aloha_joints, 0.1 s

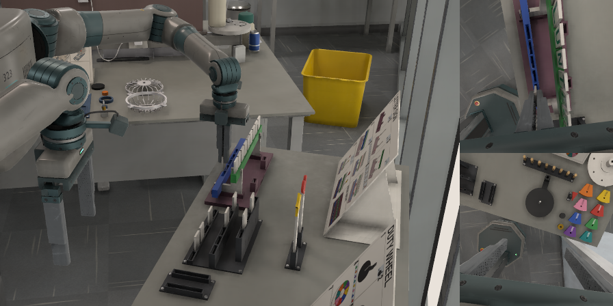R joints 104 79 -80 138 -70 103 -118, 363 -381 333, 0 0 -100, 0 -100 0, 128. L joints 77 59 -89 112 79 -82 -46, 540 341 103, 0 0 -100, 99 -16 0, 4. Torso joints 735. Base. Camera 682 -1197 921, -7 88 -46, 100 9 2
[1.336, 1.029, -1.558, 1.950, 1.386, -1.438, -0.798, 0.03, 1.823, 1.375, -1.404, 2.414, -1.223, 1.804, -2.058, 1.00, 0.735, 0.000, 0.000, 0.000]

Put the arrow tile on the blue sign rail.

[1.328, 1.026, -1.561, 1.947, 1.378, -1.431, -0.797, 0.00, 1.823, 1.375, -1.404, 2.414, -1.223, 1.804, -2.058, 1.00, 0.735, 0.000, 0.000, 0.000]
